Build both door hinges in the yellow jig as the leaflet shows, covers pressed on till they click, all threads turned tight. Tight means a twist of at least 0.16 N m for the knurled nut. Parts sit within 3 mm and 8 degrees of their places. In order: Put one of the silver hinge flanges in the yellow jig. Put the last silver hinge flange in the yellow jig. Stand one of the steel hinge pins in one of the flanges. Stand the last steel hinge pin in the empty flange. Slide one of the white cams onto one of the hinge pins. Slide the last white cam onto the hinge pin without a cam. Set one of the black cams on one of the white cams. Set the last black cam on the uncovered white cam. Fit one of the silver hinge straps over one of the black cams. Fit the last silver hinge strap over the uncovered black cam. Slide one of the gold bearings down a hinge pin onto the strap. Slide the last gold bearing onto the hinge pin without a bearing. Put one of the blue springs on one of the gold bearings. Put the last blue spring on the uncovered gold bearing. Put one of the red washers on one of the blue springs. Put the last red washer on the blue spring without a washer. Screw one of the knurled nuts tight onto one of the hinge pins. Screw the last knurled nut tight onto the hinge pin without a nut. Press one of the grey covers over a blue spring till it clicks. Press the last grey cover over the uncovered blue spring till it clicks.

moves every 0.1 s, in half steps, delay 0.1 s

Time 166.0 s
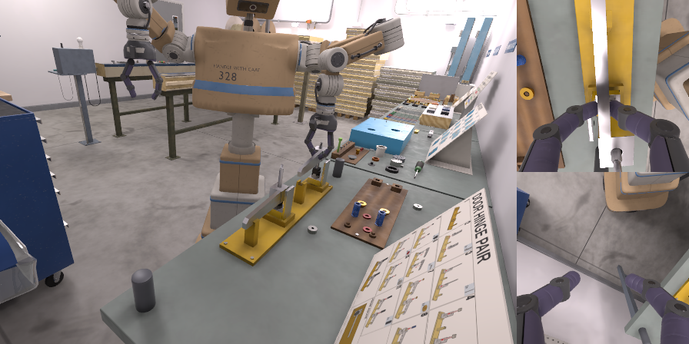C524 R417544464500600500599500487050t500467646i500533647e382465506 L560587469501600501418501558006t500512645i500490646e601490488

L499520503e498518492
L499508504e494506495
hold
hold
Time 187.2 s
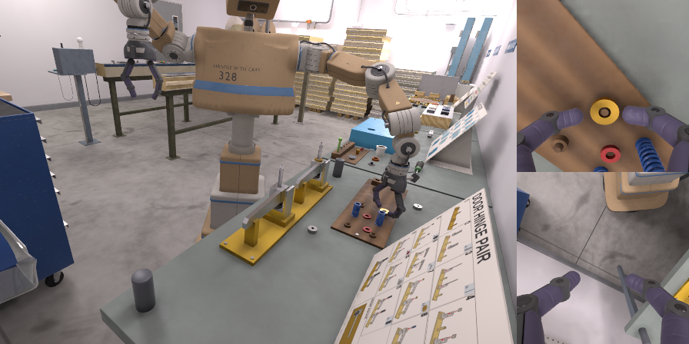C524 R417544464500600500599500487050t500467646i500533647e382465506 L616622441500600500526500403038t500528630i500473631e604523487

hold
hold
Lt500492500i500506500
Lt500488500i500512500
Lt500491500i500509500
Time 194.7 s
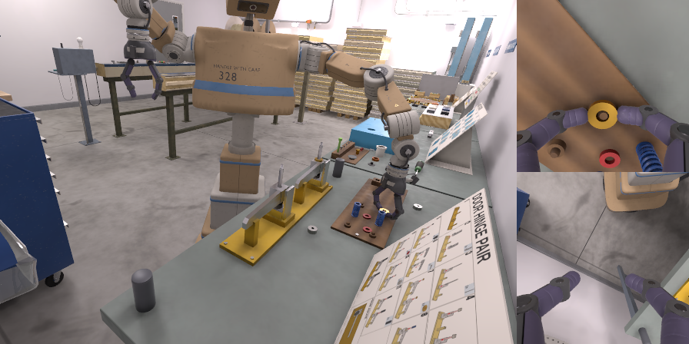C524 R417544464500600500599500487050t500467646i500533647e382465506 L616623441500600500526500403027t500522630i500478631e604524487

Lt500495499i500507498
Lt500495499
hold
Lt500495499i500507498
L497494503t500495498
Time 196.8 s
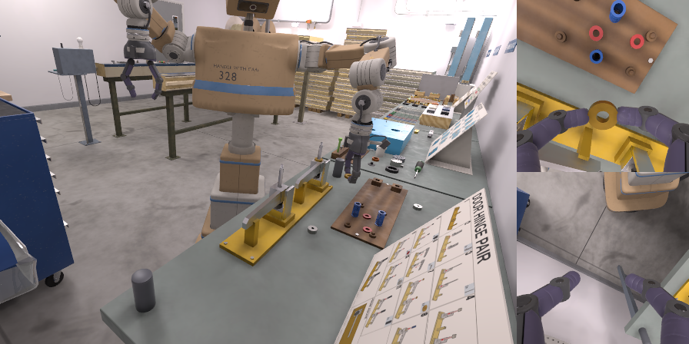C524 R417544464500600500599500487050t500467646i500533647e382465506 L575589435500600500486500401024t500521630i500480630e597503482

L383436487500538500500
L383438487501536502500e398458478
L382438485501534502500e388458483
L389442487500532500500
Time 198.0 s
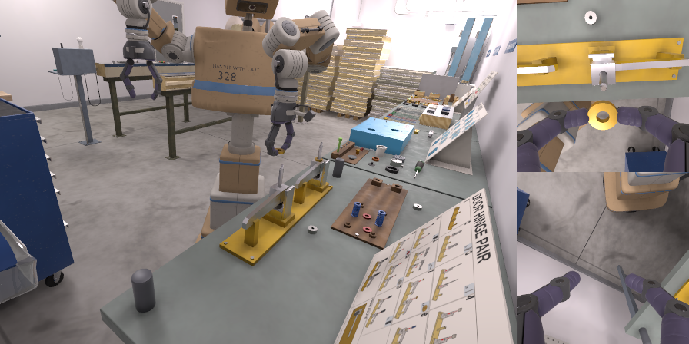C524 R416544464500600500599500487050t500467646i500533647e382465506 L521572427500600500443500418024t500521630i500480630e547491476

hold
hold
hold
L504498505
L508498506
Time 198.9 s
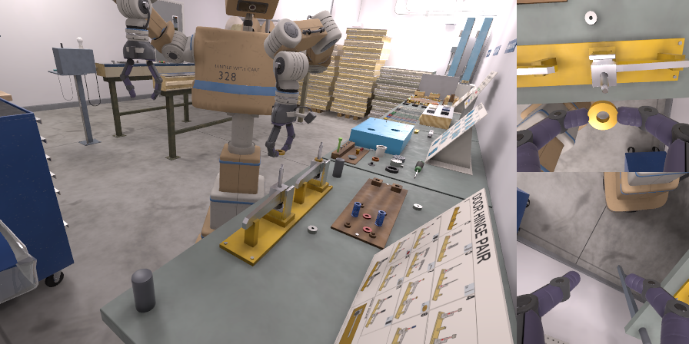C524 R416544464500600500599500487050t500467646i500533647e382465506 L522572427500600500443500418024t500521630i500480630e548492476

L508504499499500498500
L513510494499500496500
L513514494499500496500
L511514494499500496500
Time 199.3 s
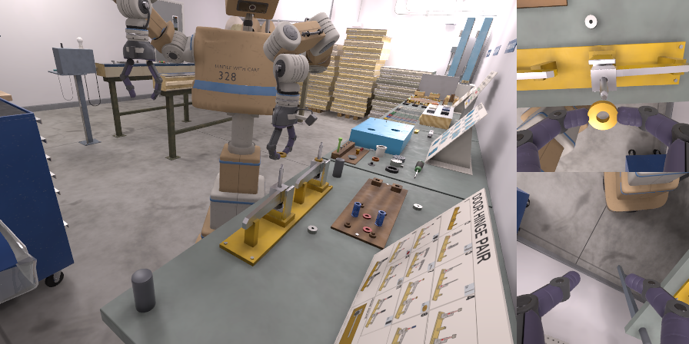C524 R416544464500600500599500487050t500467646i500533647e382465506 L523574426501600500443500418024t500521630i500480630e547493476

L510514497497500497500
L507516502
L506518505
L504520505
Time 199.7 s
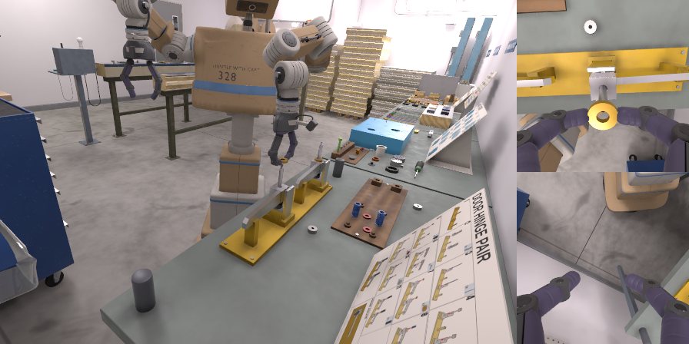C524 R416544464500600500599500487050t500467646i500533647e382465506 L524578424503600498443500418024t500521630i500480630e546496475

L504520505
L503522503
L503522503
L502524506
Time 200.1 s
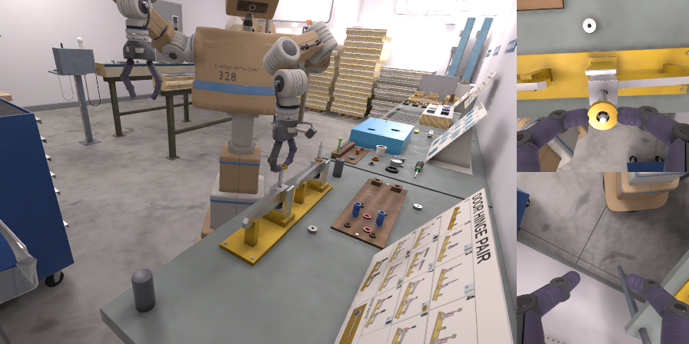C524 R416544464500600500599500487050t500467646i500533647e382465506 L525583424503600499443501418024t500521630i500480630e546498475

L502530506
L504538505
L504540505
L504536505
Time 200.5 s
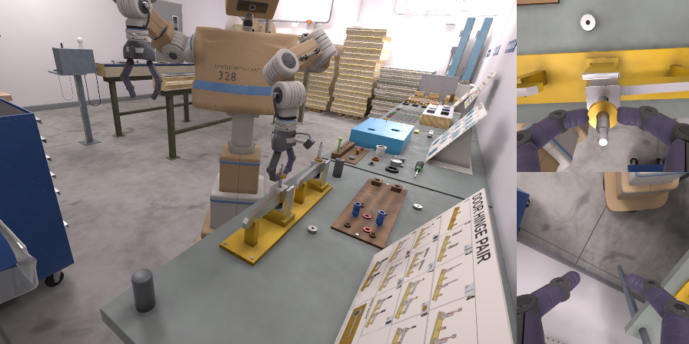C524 R416544464500600500599500487050t500467646i500533647e382465506 L525590424503600499443501418024t500521630i500480630e546503474

L504530505
L504522505
L502510506
Lt500496499i500509496
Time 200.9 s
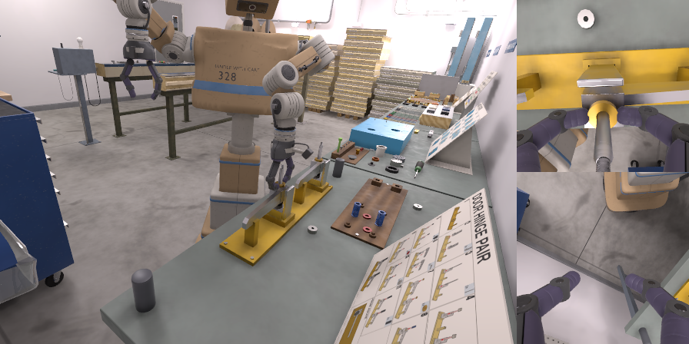C524 R416544464500600500599500487050t500467646i500533647e382465506 L525596424503600498443500418024t500521629i500480630e545507474

hold
hold
Lt500498500i500505498
Lt500500499i500501500
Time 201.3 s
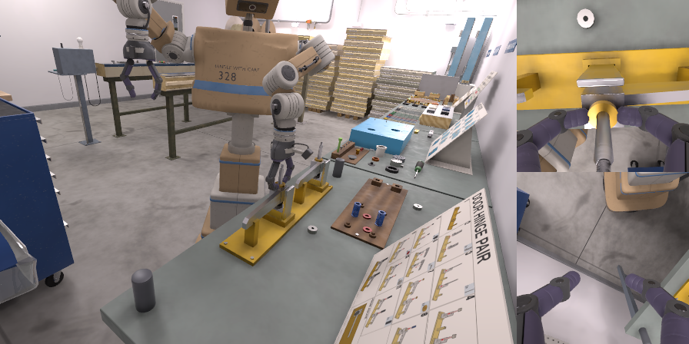C524 R416544464500600500599500487050t500467646i500533647e382465506 L525596425503600498443500418024t500521630i500480630e546507474

Lt500502500i500498500
Lt500504500i500496500
Lt500506500i500493500
Lt500507501i500493501
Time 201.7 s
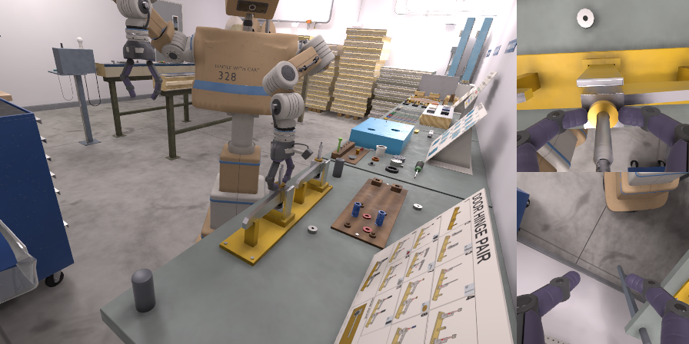C524 R416544464500600500599500487050t500467646i500533647e382465506 L524596425503600498443500418029t500523629i500478630e545508474

Lt500506501i500493501
Lt500504502
Lt500503501i500498500
Lt500500501i500501500
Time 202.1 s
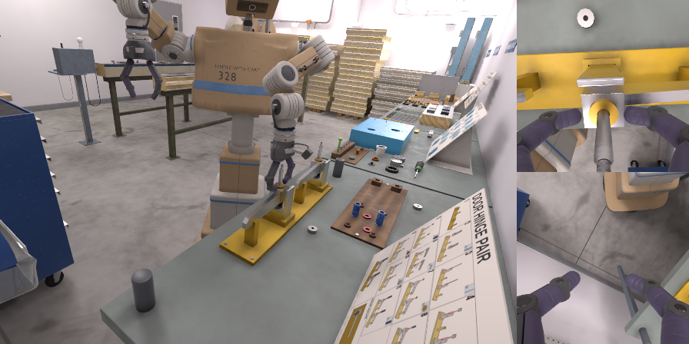C524 R416544464500600500599500487050t500467646i500533647e382465506 L525597425503600498443500418043t500530631i500471631e545508474

L504490505t500498500i500502500
L504474505
L504456505t500498499
L503440503
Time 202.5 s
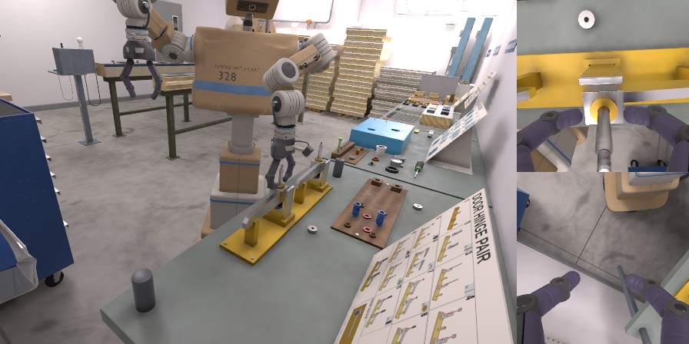C524 R416544464500600500599500487050t500467646i500533647e382465506 L525593425503600498443500418040t500528631i500472631e546506474

L506432505
L510430505
L518436509
L526446510
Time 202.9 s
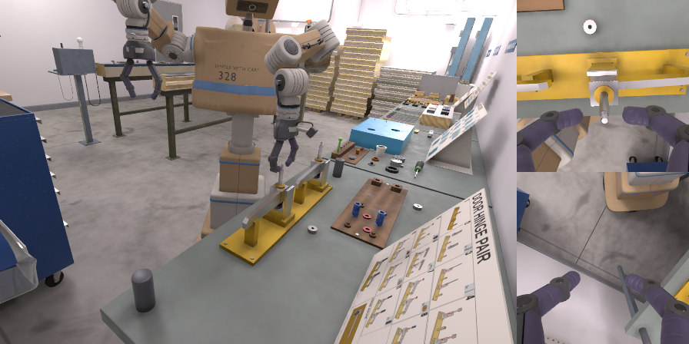C524 R416544464500600500599500487050t500467646i500533647e382465506 L525580424503600498443500418038t500527630i500473631e547498475

L539460511502498499500
L552472513503496501500
L564488515
L573502517501496502500
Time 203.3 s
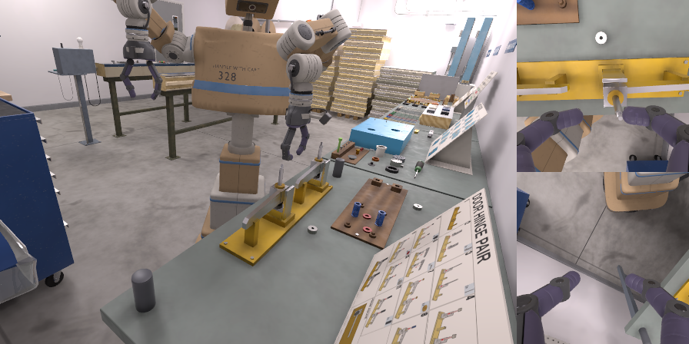C524 R416544464500600500599500487050t500467646i500533647e382465506 L534573426503600499444500417038t500527630i500473631e555490475

L579516519500494500500
L586526521503492501500
L595536520503490501500
L607544520501490502500
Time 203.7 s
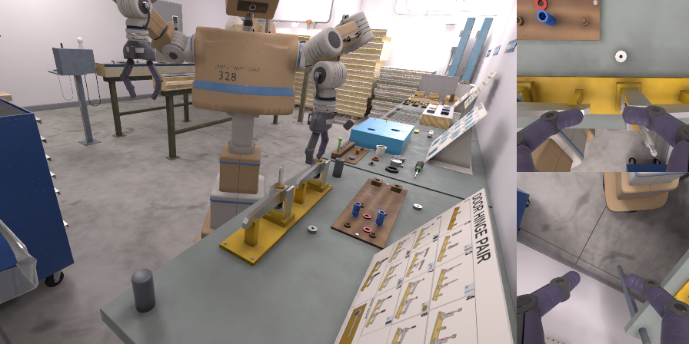C524 R416544464500600500599500487050t500467646i500533647e382465506 L551577429502600499448500415038t500527630i500473631e571490476

L614550522501490502500
L617554526501488502500
L608556522501490502500
L595556520501492502500e549544516
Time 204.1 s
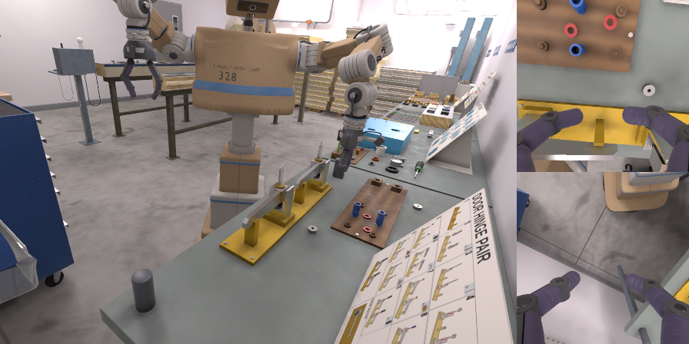C524 R417544464500600500599500487050t500467646i500533647e382465506 L574588433500600500455500411038t500527630i500473631e590495480

L576554516500494500500e540550513
L559552513e528552508
L537546509
L517540507
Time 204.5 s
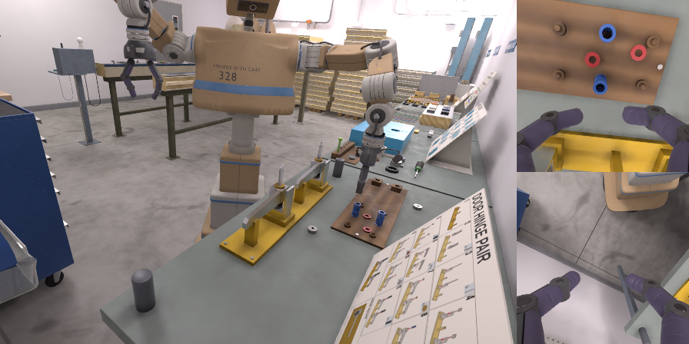C524 R417544464500600500599500487050t500467646i500533647e382465506 L589600436499600501458500409038t500527630i500473631e599505483

L504526505
hold
L499498503
hold
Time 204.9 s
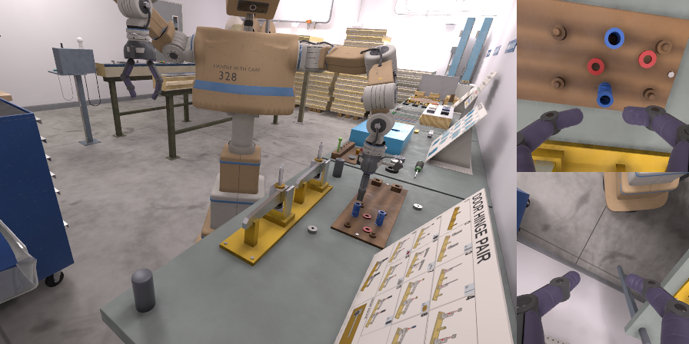C524 R417544464500600500599500487050t500467646i500533647e382465506 L591605436500600500458500409038t500527630i500473631e600509483

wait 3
L496496501
L494496500
hold
hold
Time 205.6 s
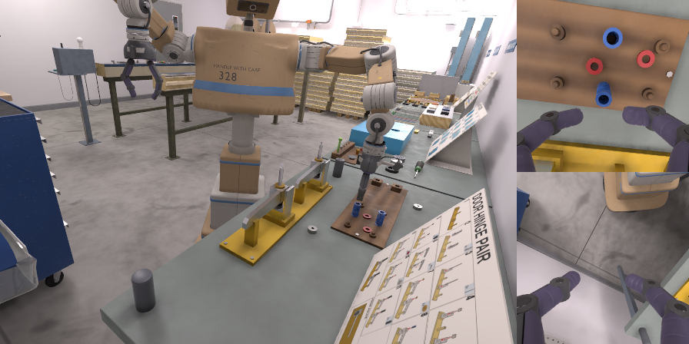C524 R417544464500600500599500487050t500467646i500533647e382465506 L590605436500600500458500409038t500527630i500473631e600509483

hold
L499508504i500501500
L499520504t500498500i500504499
L499528504t500497500i500503500
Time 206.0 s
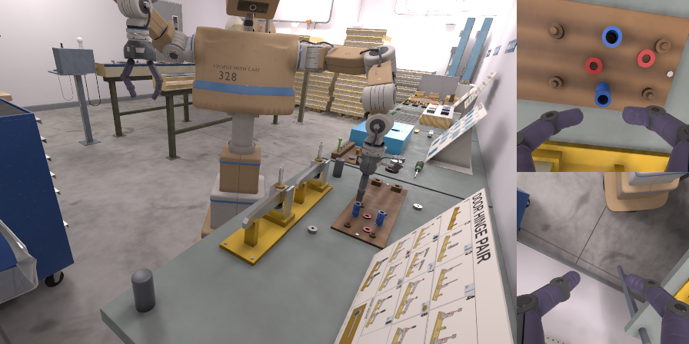C524 R417544464500600500599500487050t500467646i500533647e382465506 L590606436500600500458500409038t500527630i500473631e599510483

L499530504t500498500i500503499
L499526504i500501500
L499522504i500503499
L499516504t500501500i500500501
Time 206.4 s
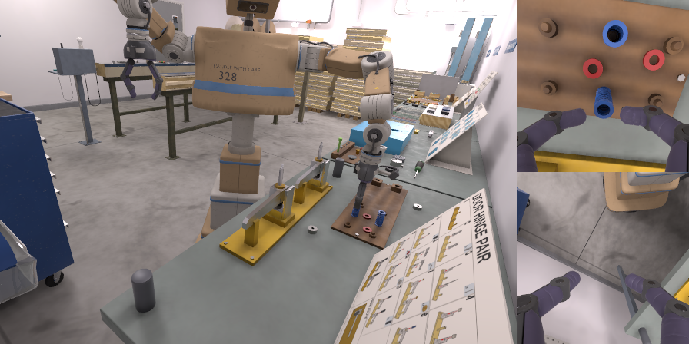C524 R417544464500600500599500487050t500467646i500533647e382465506 L590613436500600500458500409033t500525630i500476630e598514482

L499510503t500499499i500503499
Lt500499501i500499501
L499498503t500499500
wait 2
Lt500488500i500512500
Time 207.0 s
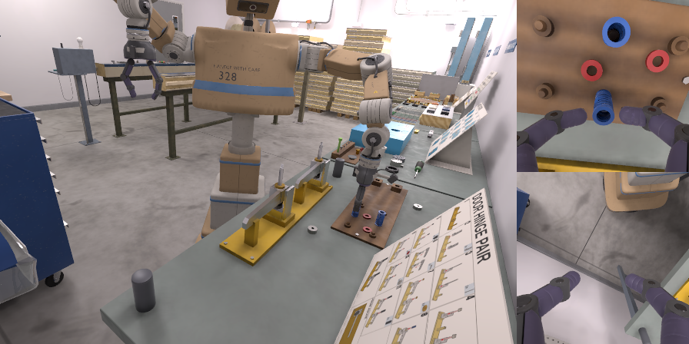C524 R417544464500600500599500487050t500467646i500533647e382465506 L590615436500600500458500409031t500524630i500476631e598516482

hold
hold
Lt500503499i500502498
Lt500501497i500505495
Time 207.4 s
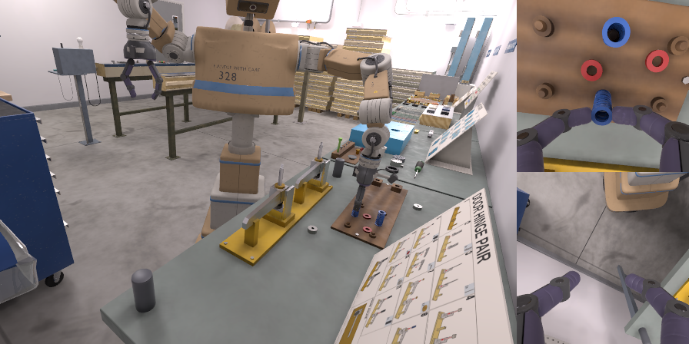C524 R417544464500600500599500487050t500467646i500533647e382465506 L590615436500600500458500409017t500516631i500483632e598516482

Lt500499496i500507494
L499492504i500505497
L499480504t500494498i500506498
L499470503
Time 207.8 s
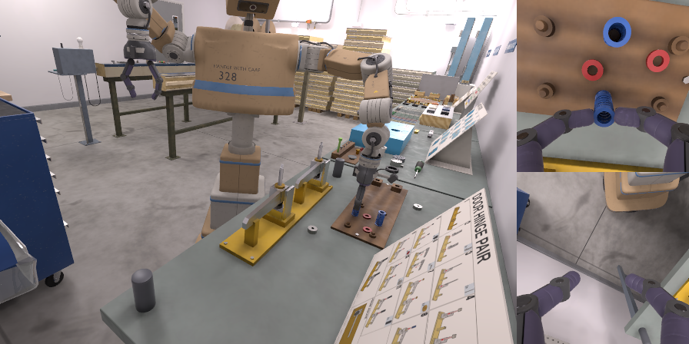C524 R417544464500600500599500487050t500467646i500533647e382465506 L590614436500600500458500409017t500518628i500485629e598515482

L499464503t500495499
L499460503i500507497
L501456502
L492454502
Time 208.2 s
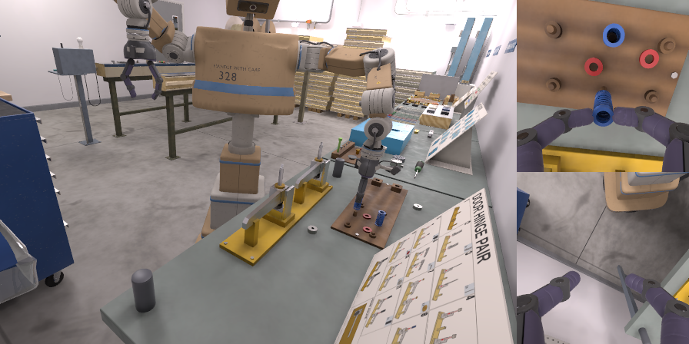C524 R417544464500600500599500487050t500467646i500533647e382465506 L590607436500600500458500409016t500517629i500484630e600511483

L479454500500504500500
L460454498500510500500
L442450497500516500500
L422444493500522500500
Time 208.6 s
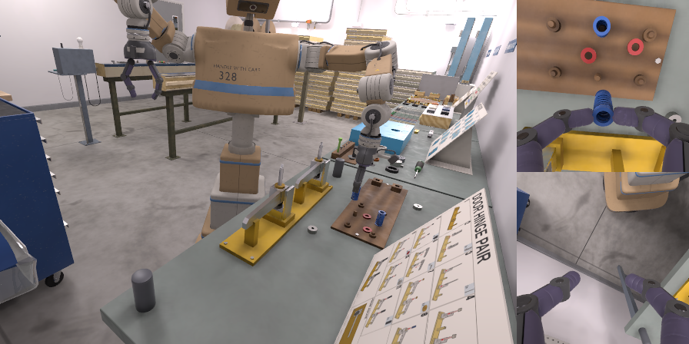C524 R417544464500600500599500487050t500467646i500533647e382465506 L584598435500600500454500411016t500517629i500484630e599506483

L405438492500530500500
L392436490502536499500
L386434490502538499500
L383432489500540500500
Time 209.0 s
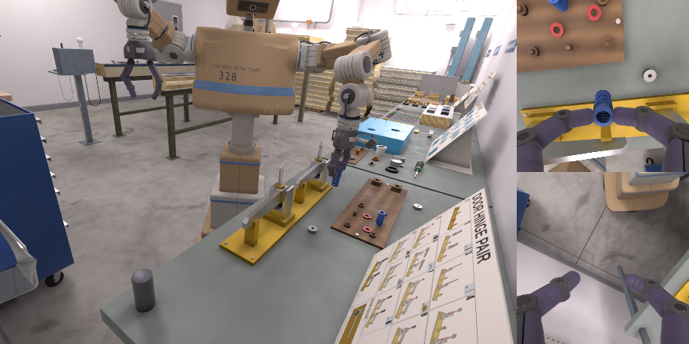C524 R417544464500600500599500487050t500467646i500533647e382465506 L564586433500600500435500424016t500517629i500484630e590499479

L386434492500540500500
L390436491501538502500e396460491
L396440491501534502500e391460499
L409446491498528501500e399470505
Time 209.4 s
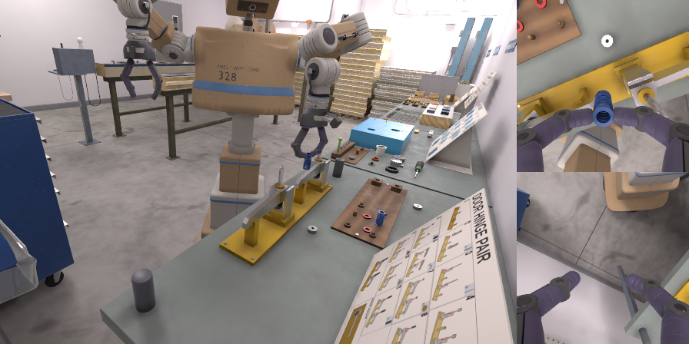C524 R416544464500600500599500487050t500467646i500533647e382465506 L540573430500600500416500445016t500517629i500484630e571490476

L423456495498520501500e409484506
L442466497500512500500
L461474498500506500500
L477484501
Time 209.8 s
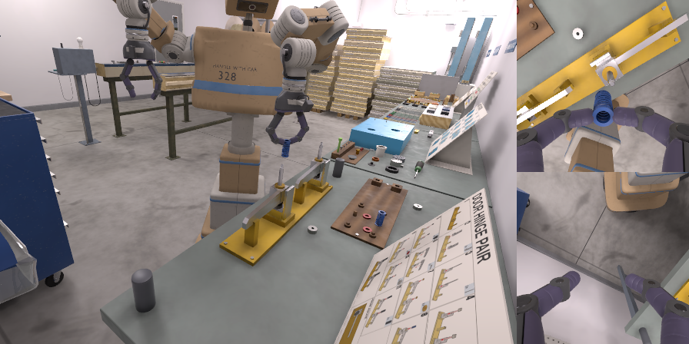C524 R416544464500600500599500487050t500467646i500533647e382465506 L525564429500600500410500457016t500517629i500484630e552485478

L490492503
hold
hold
hold
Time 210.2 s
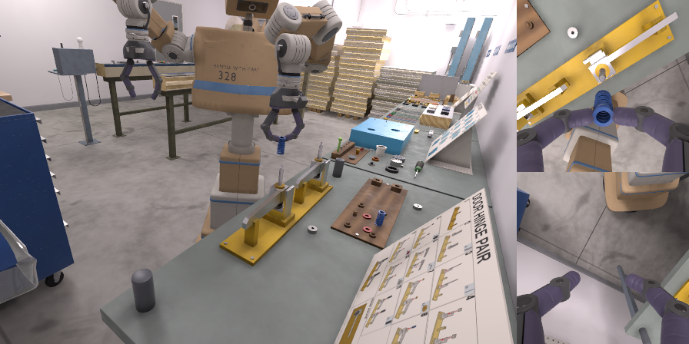C524 R416544464500600500599500487050t500467646i500533647e382465506 L523563428500600500410500457016t500517629i500484630e548485478

L504498505
hold
L508500506
L509500508
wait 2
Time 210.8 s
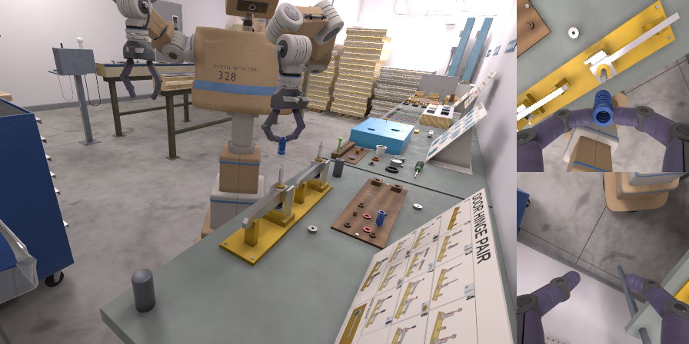C524 R416544464500600500599500487050t500467646i500533647e382465506 L523563428500600500410500457016t500517629i500484630e549485478

hold
L505502496
L507508487498500501500
L508512487
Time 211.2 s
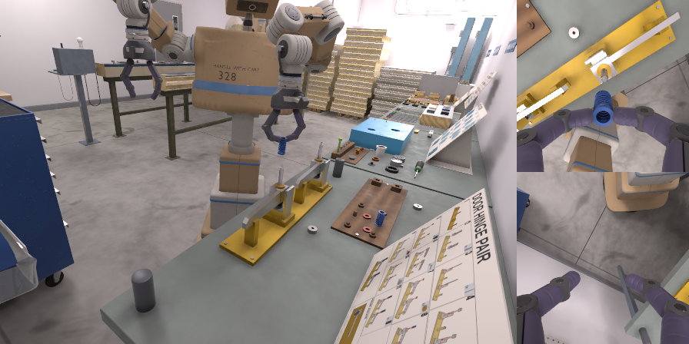C524 R416544464500600500599500487050t500467646i500533647e382465506 L523563428500600500410500457016t500517629i500484630e548485478

L507512489497500499500
L506514494497500499500
L504516499
L503518503498500501500
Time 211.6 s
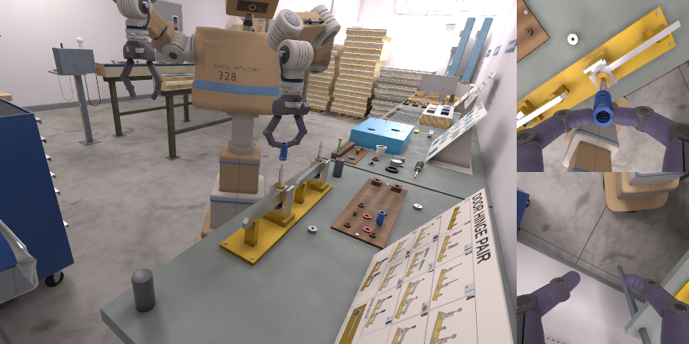C524 R416544464500600500599500487050t500467646i500533647e382465506 L524567425501600499410500457016t500517629i500484630e546488477

L503518503
L504520505
L504520505
L502522506
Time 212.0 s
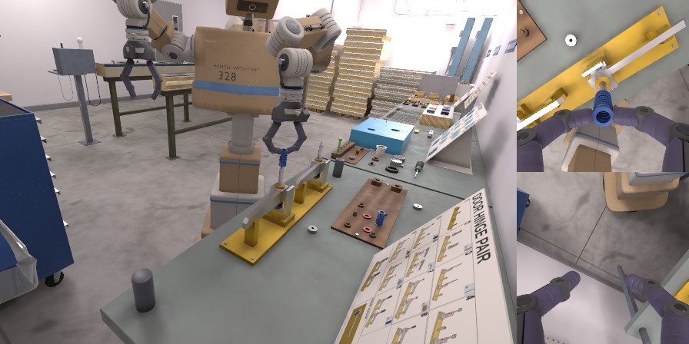C524 R416544464500600500599500487050t500467646i500533647e382465506 L524571424501600498410500457016t500517629i500484630e548491476

L501522504
L502530506
L504534505
L504538505
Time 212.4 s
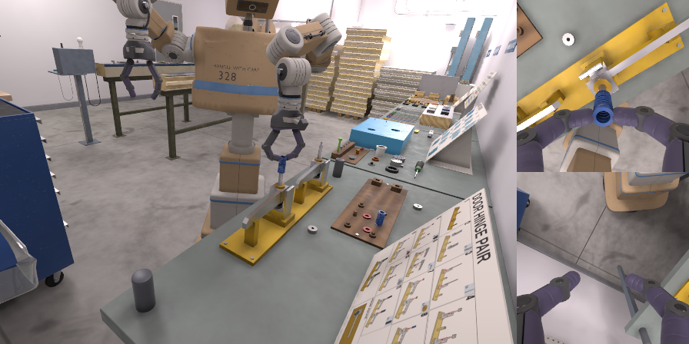C524 R416544464500600500599500487050t500467646i500533647e382465506 L524577425501600498410500457016t500517629i500484630e548494475

L503536503
L504530505
L502520506
hold
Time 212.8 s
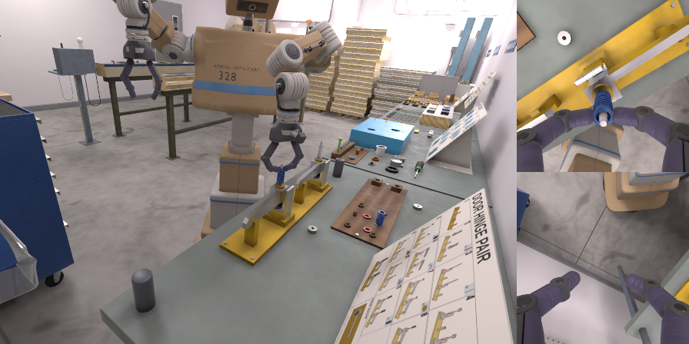C524 R416544464500600500599500487050t500467646i500533647e382465506 L524585425501600498410500457016t500517629i500484630e549499474

hold
L503498503
Lt500495498i500507498
Lt500496498i500505498
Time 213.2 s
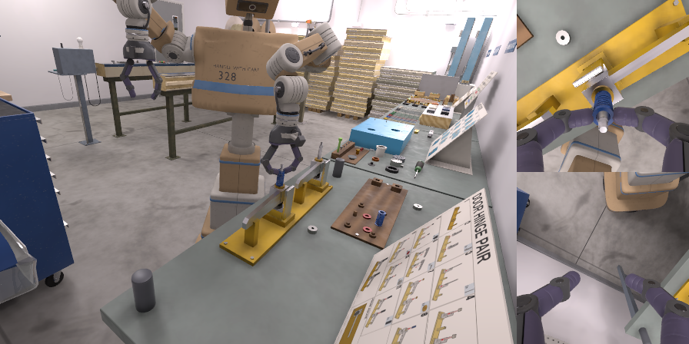C524 R416544464500600500599500487050t500467646i500533647e382465506 L524586425501600498410500457016t500517629i500484630e549499474

Lt500499500i500502500
Lt500501500i500499500
Lt500504500i500497500
Lt500505500i500495500
Lt500507501i500492500
Lt500505501i500494500
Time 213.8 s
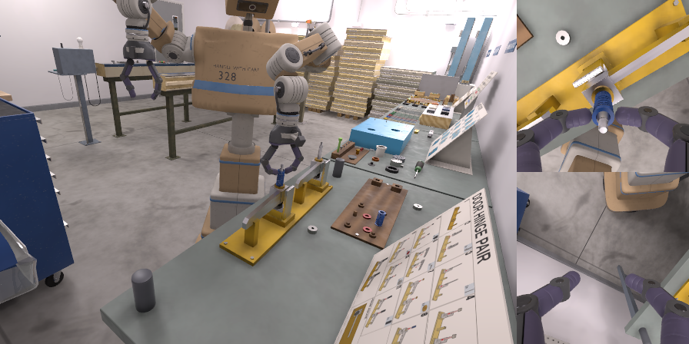C524 R416544464500600500599500487050t500467646i500533647e382465506 L524586425501600498410500457024t500521629i500481631e549499474

Lt500502500
Li500499500
hold
L504494505
L504482505
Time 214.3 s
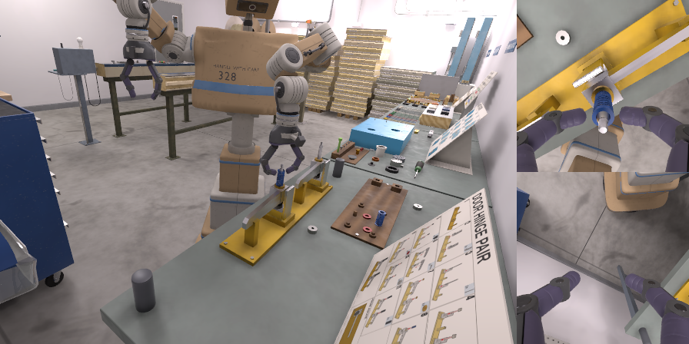C524 R416544464500600500599500487050t500467646i500533647e382465506 L524586425501600498410500457032t500524630i500476631e549499474

L503468503
L501456504
L504448505
L508456506500496500500
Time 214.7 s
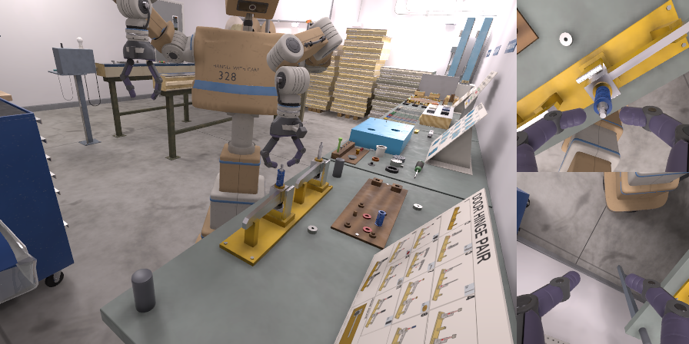C524 R416544464500600500599500487050t500467646i500533647e382465506 L524578425501600498410500457032t500524630i500476631e549494475

L516468505500492500500
L527482506502482499500
L539490504501470502500
L552498505501458502500
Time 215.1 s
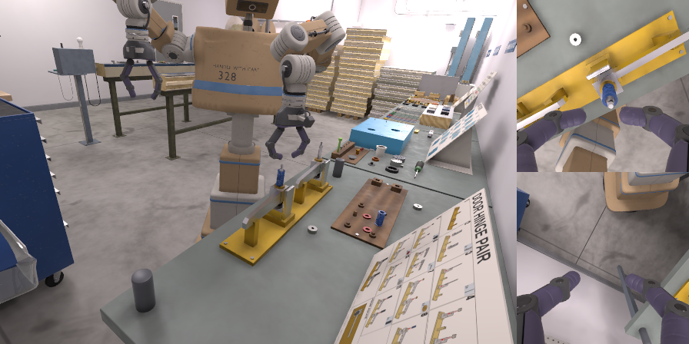C524 R416544464500600500599500487050t500467646i500533647e382465506 L528574425501600498414500449032t500524630i500476631e551492476

L561502506500456500500
L555504508500468500500
L540502506500486500500
L523502505
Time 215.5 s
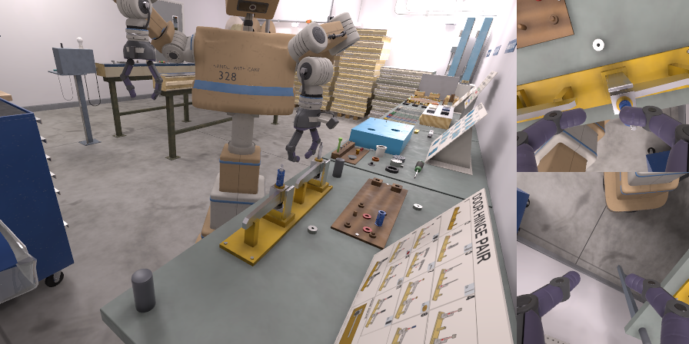C524 R416544464500600500599500487050t500467646i500533647e382465506 L539574425500600498430499429032t500524630i500476631e561492475

L508500504
L501498504500500500500
hold
B500501500
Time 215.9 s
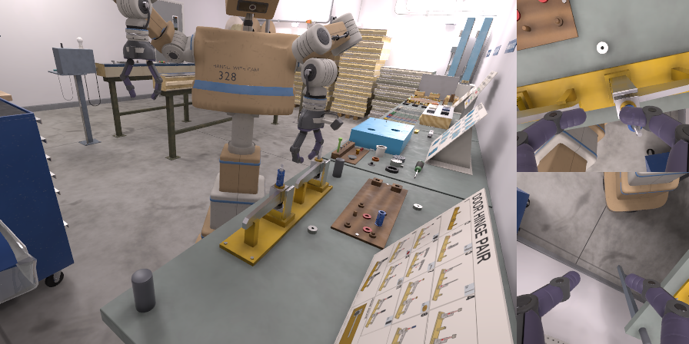C524 R416544464500600500599500487050t500467646i500533647e382465506 L540575425500600498430499428032t500524630i500476631e563492475

B500510500
B500525499
B499538498
B499542498
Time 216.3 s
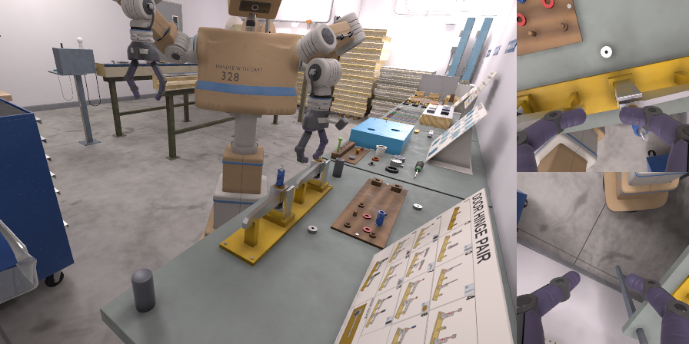C524 R422545464501600500599499486050t500466646i500533647e387465506 L546574425501600498430500428032t500524630i500476631e568492475

B500536498
L493496504 B500521499
hold
hold
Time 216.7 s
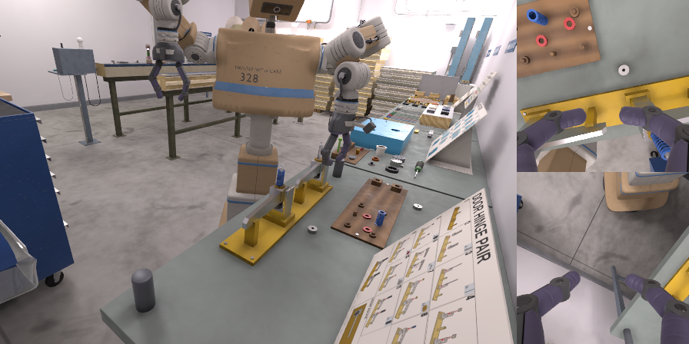C524 R437544464499600500599501486050t500467646i500533647e401465507 L560575424500600498430499429032t500524630i500476631e581492474

hold
hold
hold
hold
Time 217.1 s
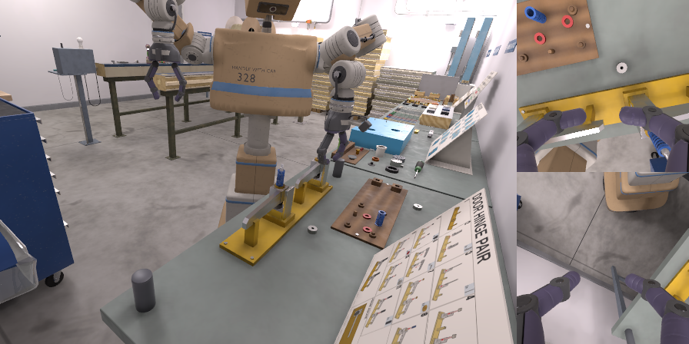C524 R435544464500600500599500486050t500467646i500533647e401465507 L558575425501600498430499429032t500524630i500476631e581492474

hold
hold
hold
hold
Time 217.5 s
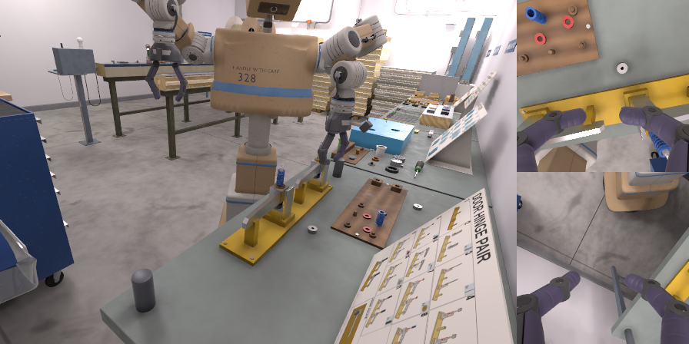C524 R435544464500600500599500486050t500467646i500533647e401465507 L558575425501600498430499429032t500524630i500476631e581492474

L518508505500494500500
L533518504500486500500
L550528505501474502500
L560536504501464502500
